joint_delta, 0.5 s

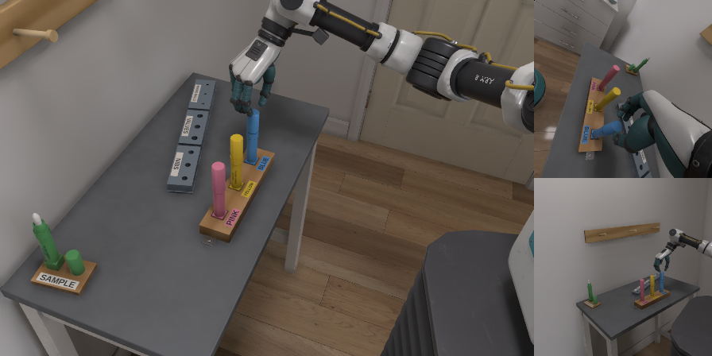R joints 25 61 82 89 -87 -54, 454 -503 188, 0 0 -100, 64 77 -1, 28, tips 15 25 124, 24 68 125, 6 69 125, -10 41 65, -22 39 59. Torso joints 343. Base. Camera 377 353 833, 3 -71 -71, -99 -10 5

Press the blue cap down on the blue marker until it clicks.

R501500499501499500491t500505500i500497500m500495500r500500500l500500500 B500500500
